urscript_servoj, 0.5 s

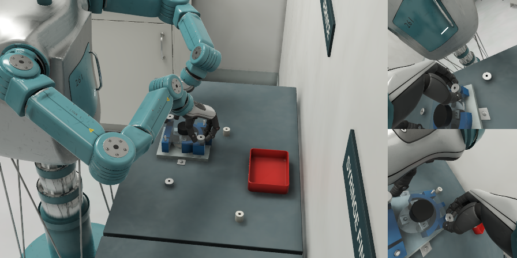R joints 71 31 -79 113 39 -73 55, 472 -42 74, 0 0 -100, 89 46 0, 20, tips 15 27 125, 24 62 126, 7 62 126. L joints 84 20 -92 88 116 -84 -92, 369 45 73, 0 0 -100, 92 39 0, 20, tips 14 -29 125, 24 -64 126, 7 -63 125. Torso joints 343. Base. Camera 600 -1296 1062, -9 79 -61, 99 12 0
servoj([1.2308, 0.5357, -1.3824, 1.9666, 0.6887, -1.2754, 0.9518]) # right
rq_move(202) # right
set_thumb([0.015, 0.027, 0.125]) # right
set_index([0.024, 0.062, 0.126]) # right
set_middle([0.007, 0.062, 0.126]) # right
servoj([1.4712, 0.3548, -1.6045, 1.5365, 2.0320, -1.4690, -1.6128]) # left
rq_move(201) # left
set_thumb([0.014, -0.029, 0.125]) # left
set_index([0.024, -0.064, 0.126]) # left
set_middle([0.007, -0.063, 0.125]) # left
set_torso([0.343])
set_base([0.000, 0.000, 0.0000])

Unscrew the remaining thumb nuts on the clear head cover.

servoj([1.4392, 0.5859, -1.5641, 1.6970, 1.5240, -0.8547, -0.2683]) # right
rq_move(250) # right
set_thumb([0.017, 0.046, 0.119]) # right
set_index([0.023, 0.054, 0.122]) # right
set_middle([0.006, 0.056, 0.123]) # right
servoj([1.4870, 0.6291, -1.6619, 1.8916, 1.8046, -0.9293, -0.7828]) # left
rq_move(250) # left
set_thumb([0.017, -0.046, 0.119]) # left
set_index([0.023, -0.055, 0.122]) # left
set_middle([0.006, -0.056, 0.122]) # left
